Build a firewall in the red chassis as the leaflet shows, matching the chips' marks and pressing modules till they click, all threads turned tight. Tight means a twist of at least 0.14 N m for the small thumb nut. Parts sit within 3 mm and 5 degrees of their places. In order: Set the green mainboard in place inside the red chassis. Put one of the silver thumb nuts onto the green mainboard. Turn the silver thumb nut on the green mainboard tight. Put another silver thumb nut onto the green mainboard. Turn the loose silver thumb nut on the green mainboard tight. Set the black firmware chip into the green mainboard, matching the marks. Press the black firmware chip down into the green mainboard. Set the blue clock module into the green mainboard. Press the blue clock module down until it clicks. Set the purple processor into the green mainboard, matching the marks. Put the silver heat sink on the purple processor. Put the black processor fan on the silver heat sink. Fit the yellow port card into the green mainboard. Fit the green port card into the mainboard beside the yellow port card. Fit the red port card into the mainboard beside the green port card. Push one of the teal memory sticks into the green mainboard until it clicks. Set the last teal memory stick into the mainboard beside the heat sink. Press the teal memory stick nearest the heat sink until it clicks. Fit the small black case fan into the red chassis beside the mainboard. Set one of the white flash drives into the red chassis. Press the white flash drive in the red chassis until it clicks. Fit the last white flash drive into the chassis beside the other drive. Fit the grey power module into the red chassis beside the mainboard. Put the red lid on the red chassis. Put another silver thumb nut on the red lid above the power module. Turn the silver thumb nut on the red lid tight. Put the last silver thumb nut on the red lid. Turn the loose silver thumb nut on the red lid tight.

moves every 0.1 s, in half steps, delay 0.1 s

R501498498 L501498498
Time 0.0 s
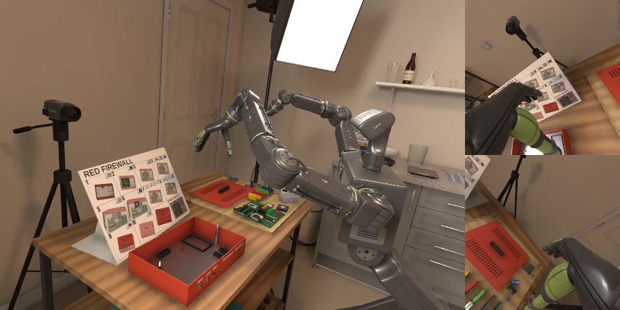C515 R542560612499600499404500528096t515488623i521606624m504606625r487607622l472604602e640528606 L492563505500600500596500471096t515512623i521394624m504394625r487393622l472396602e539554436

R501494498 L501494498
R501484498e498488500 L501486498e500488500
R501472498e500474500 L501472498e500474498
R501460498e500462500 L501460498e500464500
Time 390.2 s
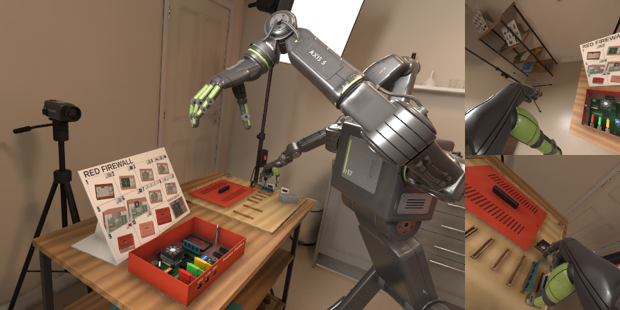C515 R563625610500600499414500552054t515500624i515594625m506543575r490541566l479539560e647535587 L498522405500600500597500523096t515512623i521394624m504394625r487393622l472396602e573513369

R500524500
R501524499
R501520499
R501516499
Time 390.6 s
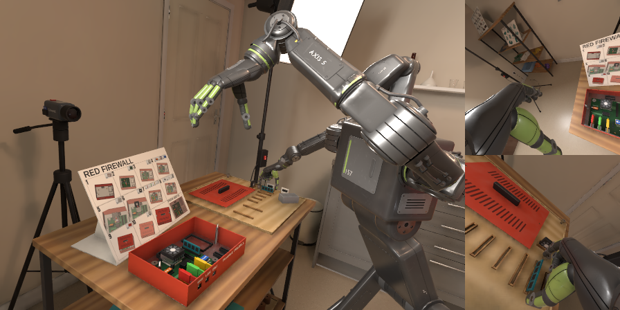C515 R563630610499600499415499552054t515500624i515594625m506543575r490541566l479539560e647540587 L498522405500600500597500523096t515512623i521394624m504394625r487393622l472396602e573513369

R501508499
hold
hold
Rt500505500i500494500
hold
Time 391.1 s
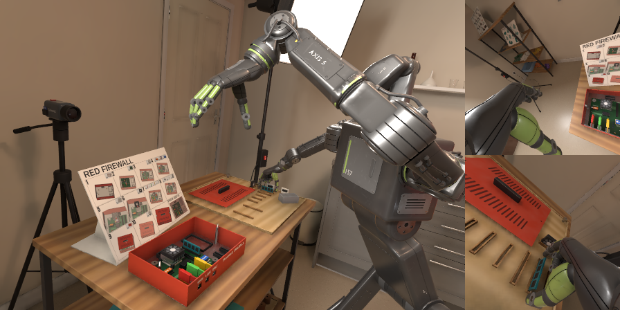C515 R563632610499600499414499552054t515500624i515594625m506543575r490541566l479539560e647541587 L498522405500600500597500523096t515512623i521394624m504394625r487393622l472396602e573513369

Rt500505500i500494500
Rt500505500i500496500
Rt500510500i500489500m500500499r500500499l500500499
Rt500503500i500498500m500500499
Rt500507500i500491500
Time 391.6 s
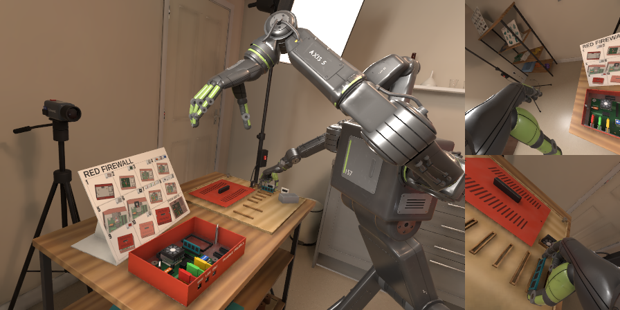C515 R563632611499600499415499552043t515507624i515586625m506543574r490541566l479540560e647541587 L498522405500600500597500523096t515512623i521394624m504394625r487393622l472396602e573513369

Rt501515499i501485499m500500497r500500497l500500497
Ri501484499
R501496499t500514499i501486499m500500497r500500497
R501492499t500510500i501489500m500500497r500500497l501501498
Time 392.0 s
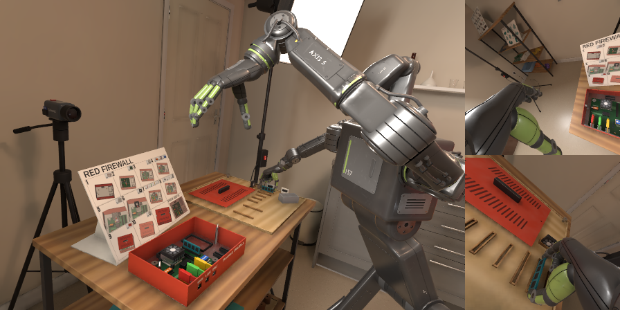C515 R563632611499600499415499552042t515507624i515585625m506544571r490541563l479540557e647541587 L498522405500600500597500523096t515512623i521394624m504394625r487393622l472396602e573513369

R501486499t500507500i501492500m500500497l501501498
R501480499t500505500i501494500m500500497r500500497l500501498e506490497
R501472499t500504500i500495500m500500497r500501498l500500498
R501462499t500503500i500496500m500500499l500500499
